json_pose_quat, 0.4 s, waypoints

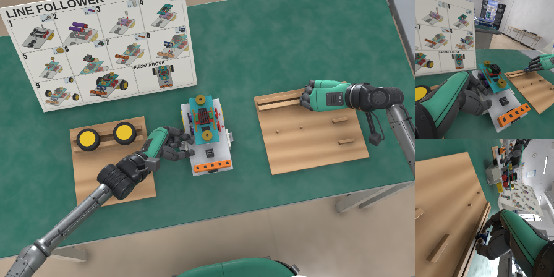R 580 -298 41, 56 -1 -83, 0 100 0, 23, tips 15 20 124, 15 72 125, 6 44 72, -10 40 64, -21 39 58. L 493 47 77, -9 -75 -66, -99 12 0, 4, tips 16 -34 124, 15 -61 125, 6 -44 74, -10 -40 66, -21 -39 59. Base. Camera 171 58 1136, 30 -5 -95, -18 -98 0
{"right": {"position": [0.580, -0.298, 0.041], "rotation": [0.295, 0.001, 0.956, -0.003], "gripper": 0.023, "thumb": [0.015, 0.020, 0.124], "index": [0.015, 0.072, 0.125], "middle": [0.006, 0.044, 0.072], "ring": [-0.010, 0.040, 0.064], "little": [-0.021, 0.039, 0.058]}, "left": {"position": [0.493, 0.047, 0.077], "rotation": [0.309, 0.602, -0.683, 0.274], "gripper": 0.004, "thumb": [0.016, -0.034, 0.124], "index": [0.015, -0.061, 0.125], "middle": [0.006, -0.044, 0.074], "ring": [-0.010, -0.040, 0.066], "little": [-0.021, -0.039, 0.059]}, "base": [0.000, 0.000, 0.000]}

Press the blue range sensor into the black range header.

{"right": {"position": [0.571, -0.270, 0.097], "rotation": [0.294, 0.001, 0.956, -0.003], "gripper": 0.008, "thumb": [0.016, 0.034, 0.122], "index": [0.017, 0.058, 0.122], "middle": [0.006, 0.044, 0.068], "ring": [-0.010, 0.040, 0.061], "little": [-0.021, 0.039, 0.054]}, "left": {"position": [0.492, 0.048, 0.068], "rotation": [0.307, 0.604, -0.684, 0.269], "gripper": 0.005, "thumb": [0.008, -0.032, 0.124], "index": [0.015, -0.062, 0.126], "ring": [-0.010, -0.040, 0.067]}}
